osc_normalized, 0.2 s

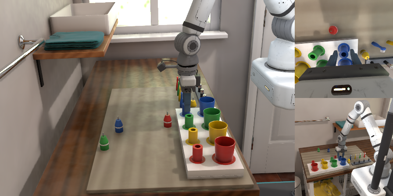R 472 162 76, 1 0 -100, -1 -100 0, 41. Base. Camera 606 1225 570, 0 -92 -40, -100 1 -4

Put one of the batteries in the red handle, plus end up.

[-0.011, -0.015, 0.218, 0.000, 0.000, 0.000, 0.25, 0.000, 0.000, 0.000]
